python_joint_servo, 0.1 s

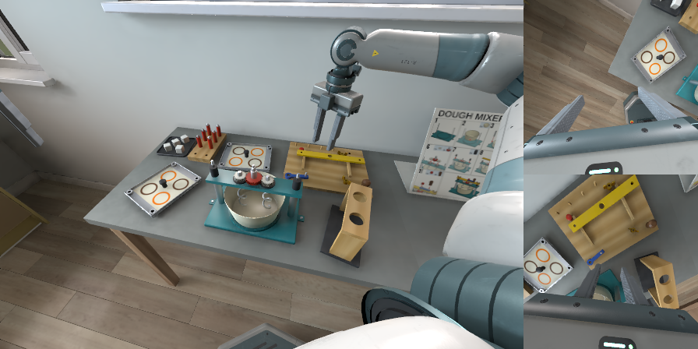R joints 124 63 -115 108 -74 90 -63, 536 -408 213, -1 1 -100, -97 -25 0, 48. L joints 118 44 -105 72 -73 100 -152, 678 387 312, 0 0 -100, 0 -100 0, 128. Torso joints 639. Base. Head -22 44. Camera 131 -31 568, 67 -27 -70, -37 -93 0
right.servo_j([2.156, 1.107, -2.013, 1.888, -1.298, 1.575, -1.103])
right.gripper.move(0.048)
left.servo_j([2.057, 0.760, -1.830, 1.260, -1.266, 1.753, -2.658])
left.gripper.move(0.128)
torso.move(0.639)
base.move(0.000, 0.000, 0.000)
head.move(-0.384, 0.767)

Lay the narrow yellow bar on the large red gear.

right.servo_j([2.105, 1.117, -2.043, 1.758, -1.349, 1.540, -1.029])
left.servo_j([2.057, 0.760, -1.831, 1.259, -1.265, 1.754, -2.659])
head.move(-0.381, 0.767)
